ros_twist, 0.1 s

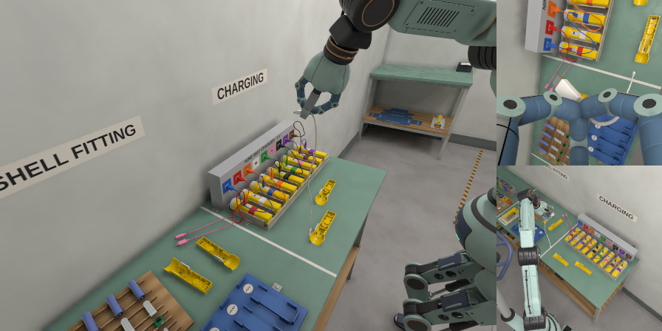R 537 317 451, 40 -21 -89, -79 42 -45, 0, tips 0 -7 131, 8 4 132, -7 4 133. Base. Camera 372 898 679, 42 -74 -53, -88 -47 -4

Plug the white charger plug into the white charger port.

twist: {linear: {x: 0.000, y: 0.000, z: -0.024}, angular: {x: 0.00, y: 0.00, z: 0.00}}
gripper: {position: 0.000}
thumb: {thumb_x: 0.000, thumb_y: 0.000, thumb_z: 0.000}
index: {index_x: 0.000, index_y: 0.000, index_z: 0.000}
middle: {middle_x: 0.000, middle_y: 0.000, middle_z: 0.000}
cmd_vel: {linear: {x: 0.000, y: 0.000}, angular: {z: 0.00}}
